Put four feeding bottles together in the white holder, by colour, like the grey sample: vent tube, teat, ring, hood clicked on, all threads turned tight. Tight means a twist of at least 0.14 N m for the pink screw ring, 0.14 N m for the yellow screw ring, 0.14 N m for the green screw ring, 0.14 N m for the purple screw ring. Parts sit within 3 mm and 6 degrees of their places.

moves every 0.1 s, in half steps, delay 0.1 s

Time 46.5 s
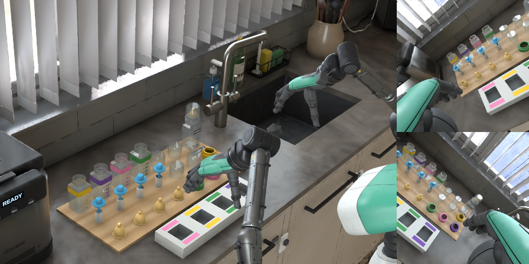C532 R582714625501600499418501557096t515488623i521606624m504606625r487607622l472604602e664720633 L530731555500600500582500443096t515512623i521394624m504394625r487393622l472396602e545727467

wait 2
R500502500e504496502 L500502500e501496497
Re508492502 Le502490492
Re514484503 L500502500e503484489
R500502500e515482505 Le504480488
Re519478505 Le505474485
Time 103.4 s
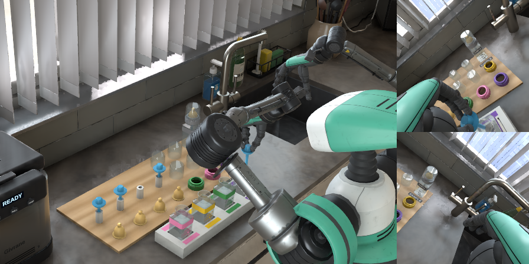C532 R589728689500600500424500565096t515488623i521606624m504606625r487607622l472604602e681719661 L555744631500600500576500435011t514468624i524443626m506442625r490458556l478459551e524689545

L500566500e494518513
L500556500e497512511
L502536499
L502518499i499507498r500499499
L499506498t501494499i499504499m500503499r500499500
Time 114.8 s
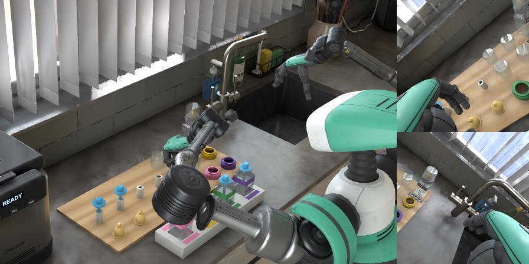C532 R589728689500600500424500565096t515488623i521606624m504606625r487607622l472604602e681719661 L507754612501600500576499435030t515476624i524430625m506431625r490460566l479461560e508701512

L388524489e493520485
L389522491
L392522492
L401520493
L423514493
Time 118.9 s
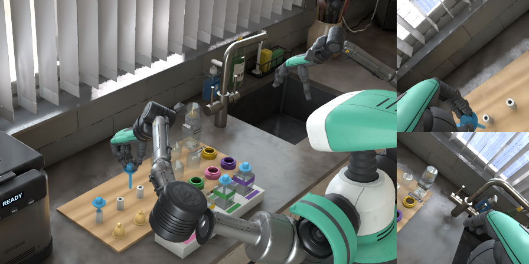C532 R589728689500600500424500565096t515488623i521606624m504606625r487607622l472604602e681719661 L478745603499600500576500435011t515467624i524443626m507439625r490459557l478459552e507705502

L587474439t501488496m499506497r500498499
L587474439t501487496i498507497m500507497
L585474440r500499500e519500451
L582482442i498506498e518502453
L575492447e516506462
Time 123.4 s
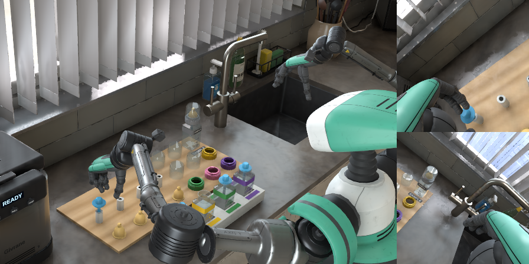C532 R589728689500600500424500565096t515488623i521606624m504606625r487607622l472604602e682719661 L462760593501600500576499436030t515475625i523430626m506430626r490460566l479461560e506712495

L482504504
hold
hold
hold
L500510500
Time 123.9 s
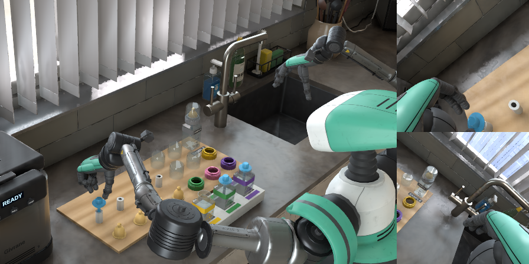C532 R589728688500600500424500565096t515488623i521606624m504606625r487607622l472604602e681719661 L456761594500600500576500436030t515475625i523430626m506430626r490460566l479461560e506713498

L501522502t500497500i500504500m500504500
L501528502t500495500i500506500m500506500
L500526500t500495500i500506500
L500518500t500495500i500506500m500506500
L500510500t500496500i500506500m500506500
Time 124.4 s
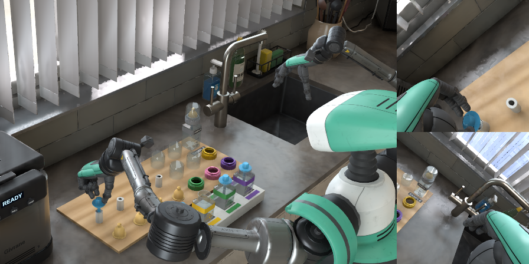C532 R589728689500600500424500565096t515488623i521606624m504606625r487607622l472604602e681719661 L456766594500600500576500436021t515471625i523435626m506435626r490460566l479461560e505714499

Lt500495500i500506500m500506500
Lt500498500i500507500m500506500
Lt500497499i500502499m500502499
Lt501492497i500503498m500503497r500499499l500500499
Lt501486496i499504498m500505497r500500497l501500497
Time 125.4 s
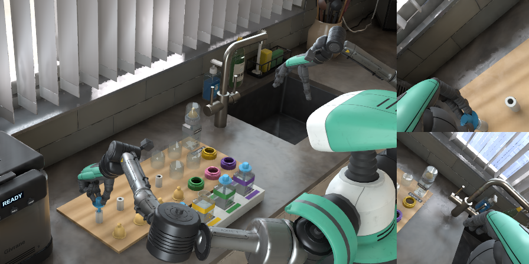C532 R589728689500600500424500565096t515488623i521606624m504606625r487607622l472604602e681719661 L456768595500600500576500436011t515467624i524441626m506440625r490460562l479461556e505715499

L500454500i498506498m499507497r500500497l500500498
L500424500
L504402500r500499497l500500498e508468505
L527400502e511466498
L556412503e514464492
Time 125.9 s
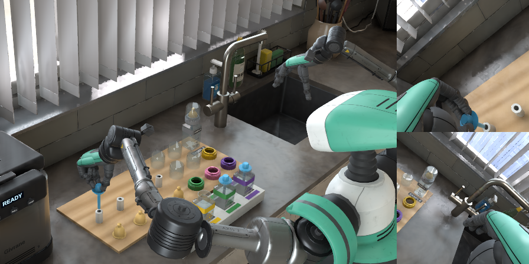C532 R589728688500600500424500565096t515488623i521606624m504606625r487607622l472604602e681719661 L456754594500600500577500436011t515467624i523441625m506441625r491460558l479460553e506711499

L586444503r499499499l500499499
L605472503502500499500
L613488504
L615492504r500498499l500499499
L616492506
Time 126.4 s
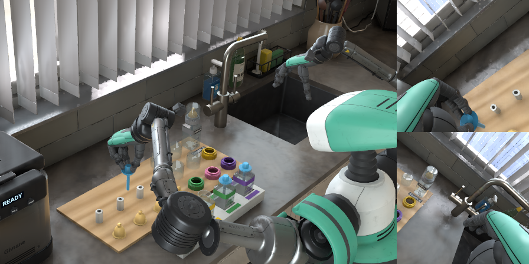C532 R589728689500600500424500565096t515488623i521606624m504606625r487607622l472604602e681719661 L478741595499600501576501436011t515467624i523441625m506441625r490459557l479459551e509706495

L617490508e509474504
L617490508e511468510
L618490505
L615492504
L606492505
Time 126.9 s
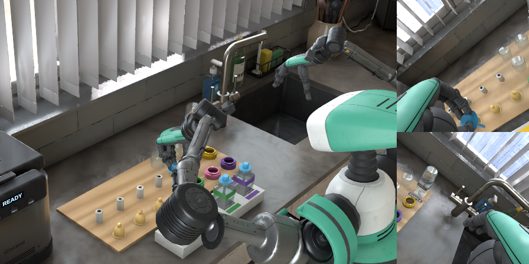C532 R589728689500600500424500565096t515488623i521606624m504606625r487607622l472604602e681719661 L508739596499600501577501436011t515467624i523441625m506441625r490457556l478458551e511700496

L578504504
L546516502
L519514500
L504506500
hold
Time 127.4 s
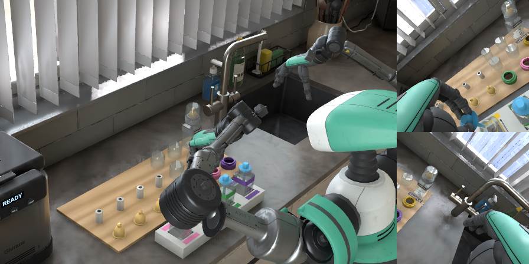C532 R589728689500600500424500565096t515488623i521606624m504606625r487607622l472604602e681719661 L526740597499600500577501436011t515467624i523441625m506441625r490457556l478458551e512695501

hold
L502518499e500500500
L503540501e497506502
L500560500e491516505
L500568500e490518506
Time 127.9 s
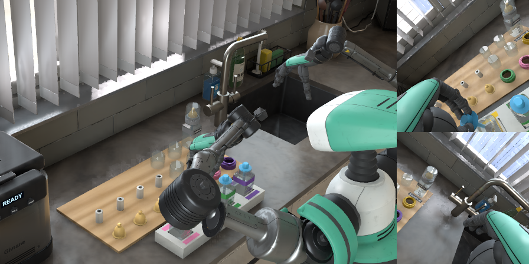C532 R589728689500600500424500565096t515488623i521606624m504606625r487607622l472604602e682719661 L526744597500600500576500436011t515467624i523441625m506441625r490457556l478458551e512696501

L500560500
L502548499
L500528500
L500514500t500491497i499505498m500505498
Lt500497499i500502499m500502499
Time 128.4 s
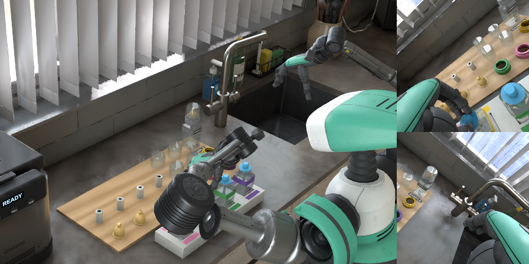C532 R589728689500600500424500565096t515488623i521606624m504606625r487607622l472604602e681719661 L526758597500600500576500436011t515467624i523441625m506441625r490457556l478458551e510700502

L502502499t500501500i500499500m500499500
Lt500501500i500498500m500498500
L499502498t500502500i500498500m500498500
Lt500502500i500497500m500497500
Lt500504500i500494500m500494500r500501501l500501501
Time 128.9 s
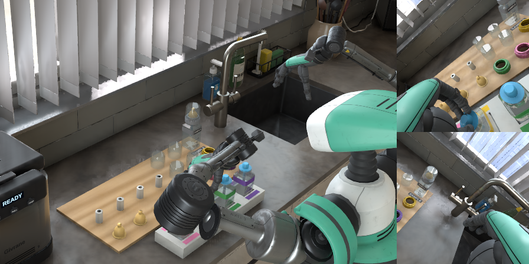C532 R589728688500600500424500565096t515488623i521606624m504606625r487607622l472604602e681719661 L526758597500600501576500436015t515469624i524440625m506439625r490457556l478458551e509700502

Li500493500m500494500r500501502
Lt500502500i500493500m500494500r500502506l500501504
Li500495501r500501504l500501504
L500500500m501497501r500502507l501501506
Lr500501505l501501504
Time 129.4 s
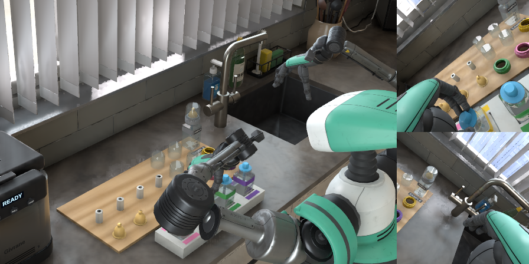C532 R589728688500600500424500565096t515488623i521606624m504606625r487607622l472604602e681719661 L526758597500600501576500436025t515473624i523433625m506432625r490459560l478460554e509700502

Lm500501501l501501504
Lr500500502l500500502
L500492500t500507500i500492500m500494500
L500474500t500508500i500492500m500490500l500500501
L491454505i500495500
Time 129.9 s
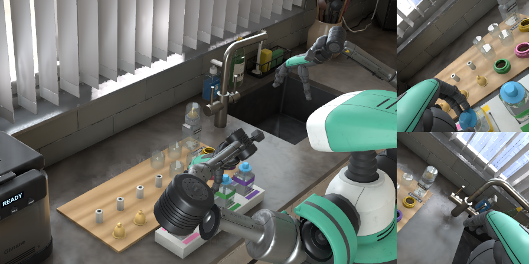C532 R589728689500600500424500565096t515488623i521606624m504606625r487607622l472604602e681719661 L526758597500600500576500436028t515474624i523430626m506432625r490460566l478461559e509700502

L475442513m500497500
L453466522i500501500m500501500e502494503
L433514532t500501500e494508513
L423552538e487522520
L421568539e483530527
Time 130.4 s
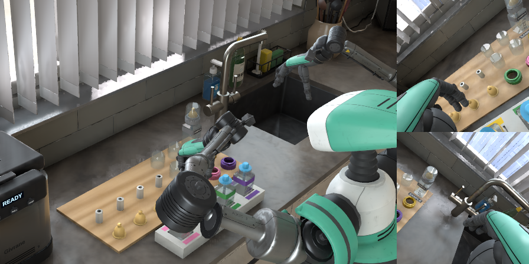C532 R589727688500600500424500565096t515488623i521606624m504606625r487607622l472604602e682719661 L517750601500600500576500436041t515481624i523425626m506425625r490460566l479461560e510699503

L423566538e485528526
L426564536
L442558528
L464548518
L484532508
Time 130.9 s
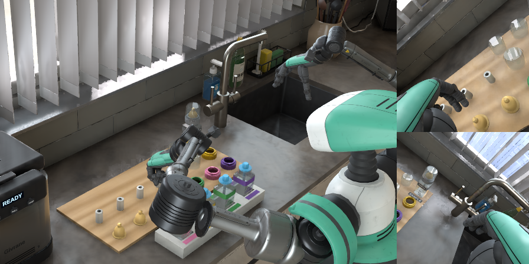C532 R589728689500600500424500565096t515488623i521606624m504606625r487607622l472604602e682719661 L498767611501600500576499435041t515481624i523425626m506425625r490460566l479461560e506706510

L496516500
hold
hold
hold
L500512500498500501500
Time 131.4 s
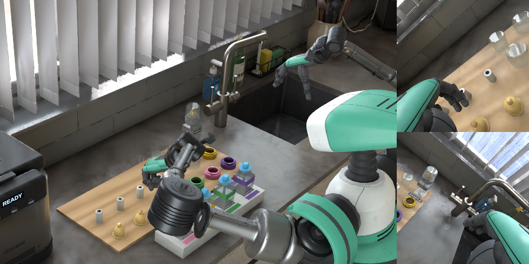C532 R589728688500600500424500565096t515488623i521606624m504606625r487607622l472604602e681719661 L496771612500600501576500436041t515481624i523425626m506425625r490460566l479461560e505708511

L499524498
L501540497
L501544497t500498500i500503500m500503500e497510507
L499540498t500495500i500506500m500505500
L500530500m500505500
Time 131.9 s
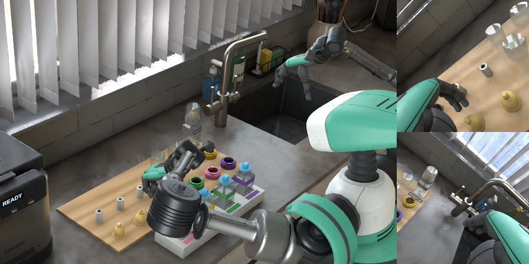C532 R589728689500600500424500565096t515488623i521606624m504606625r487607622l472604602e681719661 L496778611500600500576500436041t515481624i523425626m506426625r490460566l479461560e505710512

L502520499t500496500i500506500m500505500
L500510500t500496500i500506500m500505500
Li500506500m500505500
Lt500496500i500506500m500505500
Lt500496500i500506500m500505500
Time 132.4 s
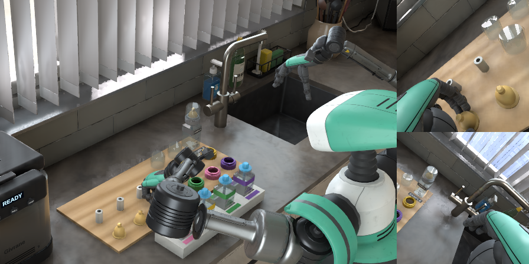C532 R589728689500600500424500565096t515488623i521606624m504606625r487607622l472604602e682719661 L496783612500600500576500436026t515475624i523435626m506434625r490460566l479461560e504712513

Lt500501500i500501500m500502500
Lt501495499i500503499m500502499l500500499
Lt501489497i499504498m500503498r500500497l500500497
Lt502485496i499506497m500505497l501500497
Li499506498r500500497
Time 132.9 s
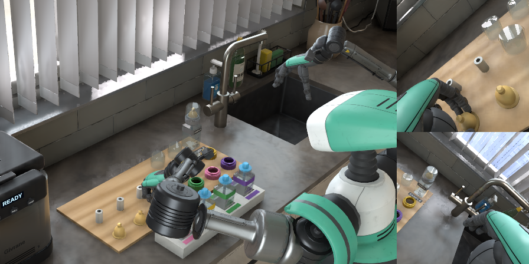C532 R589728689500600500424500565096t515488623i521606624m504606625r487607622l472604602e682719661 L496783612500600500576500436023t515475624i524438626m506436625r490460565l478461559e504712513

L500496500i499508498m500506498r500500497l501499497
L502478499t501487497r500500497
L502454499
L506424501r500500497l500500498
L515404505e513460494
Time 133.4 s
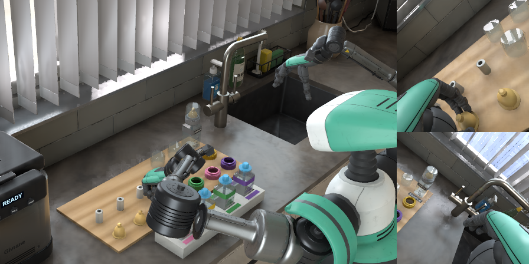C532 R589728689500600500424500565096t515488623i521606624m504606625r487607622l472604602e682719661 L496777611500600500577500436021t515473624i524438626m507436625r490460560l479460554e505709511

L544410515
L578432527i499507498m499506498r500499498l500499498
L599456535
L606468538e521462557
L607472537r499499499l500499499e525464564
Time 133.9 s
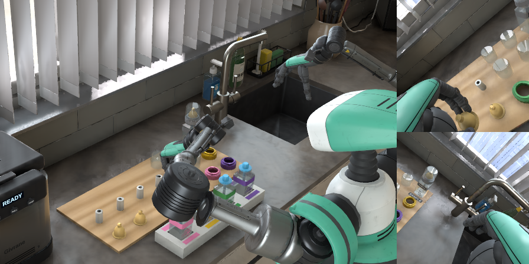C532 R589728688500600500424500565096t515488623i521606624m504606625r487607622l472604602e682719661 L510760616500600500576500436021t515473624i524438626m506436625r491460557l479459552e508701517

L609472536e531464566
L609472536e535466568
L609474536r500498499e540468569
L607472537e542474568
L601478534e544478564
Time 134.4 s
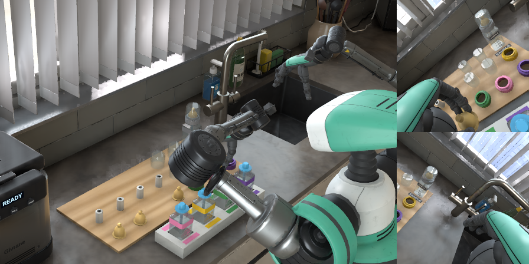C532 R589727688500600500424500565096t515488623i521606624m504606625r487607622l472604602e681719661 L538753625499600500577500436021t515473624i524438626m506436625r490458556l478458551e516692534

L574492525e534486547
L544508515e521496530
L518512506502500499500
hold
hold
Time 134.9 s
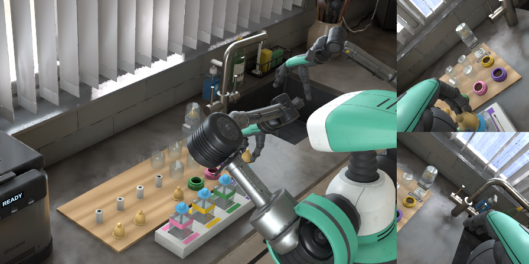C532 R589728689500600500424500565096t515488623i521606624m504606625r487607622l472604602e681720661 L555752631500600500577500436021t515473624i524438626m506436625r490457556l478458551e524689546

hold
L500510500
L501520502
L501524502
L500522500
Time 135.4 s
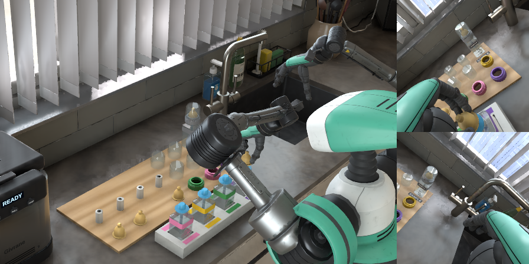C532 R589728688500600500424500565096t515488623i521606624m504606625r487607622l472604602e681719661 L555754631500600500576500436021t515473624i524438626m506436625r490457556l478458551e524690546

L500516500
L500510500t501490498i499505498m500505498
Lt500497499i499502499m500502499
L500502500t500501500i500499500m500499500
Lt500501500i500498500m500498500
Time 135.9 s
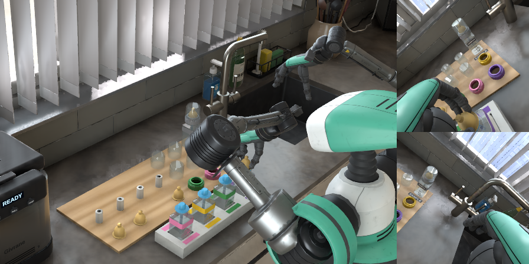C532 R589728689500600500424500565096t515488623i521606624m504606625r487607622l472604602e681719661 L555757631500600500576500436022t515474624i524438625m506436625r490457556l478458551e523691547

Lt500501500i500498500m500498500
Lt500502500i500497500m500497500
Lt500505500i500494500m500495500r500501501l500501501
Lt500503500i500493500r500501502
Lt500501500r500502506l501502505
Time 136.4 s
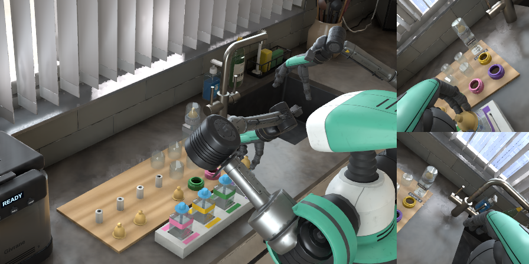C532 R589728689500600500424500565096t515488623i521606624m504606625r487607622l472604602e681719661 L555758631500600500576500436031t515478624i524433625m506431625r490458556l478459551e523691547

L500496500t500501500i499496500m500497500r500501504l500501504
L500480500t500503500i499496500m500495500r500503504l501502504
L496460498r500502503l501502503
L486440497i500498500r500501503l501501503e500480477
L466434495r500500502e495482468
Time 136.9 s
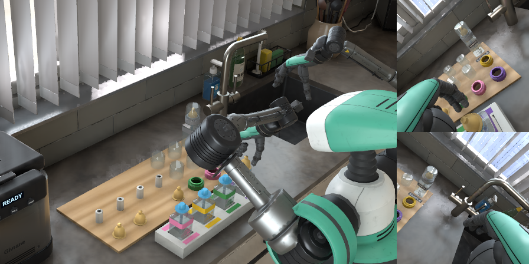C532 R589728689500600500424500565096t515488623i521606624m504606625r487607622l472604602e681719661 L554752631500600500576500436040t514481624i523426625m506425625r490461563l479462557e523690546

L436462492r500500502e479500461
L411500489r500499502l500499501e466516455
L399524489
L398528487
L400530486l500500501
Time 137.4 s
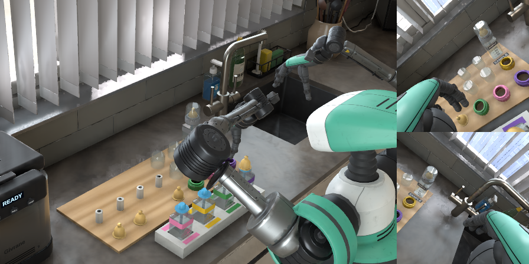C532 R589728689500600500424500565096t515488623i521606624m504606625r487607622l472604602e682719661 L535749629500600500576500436041t514481624i524426625m506425625r490460566l479461559e518691536

L403530487500500500500
L406538488e477528470
L414548490
L442566493
L470578497
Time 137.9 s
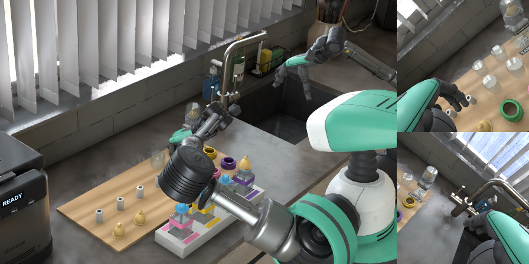C532 R589728688500600500424500565096t515488623i521606624m504606625r487607622l472604602e682719661 L511759626501600500576500435041t514481624i524426625m506425625r490460566l479461560e510699527

L490566499
L499544498
L502520499
L502506499
Le505490504
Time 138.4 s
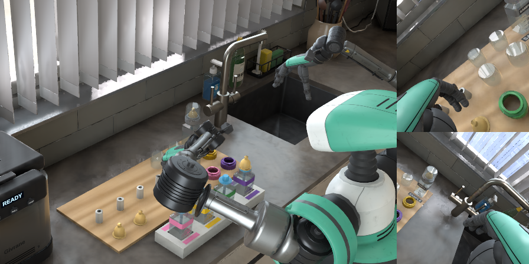C532 R589728689500600500424500565096t515488623i521606624m504606625r487607622l472604602e681719661 L509771626500600500576500435041t514481624i524426625m506425625r490460566l479461560e508706528

hold
hold
L499510498
L499524498
L499540498
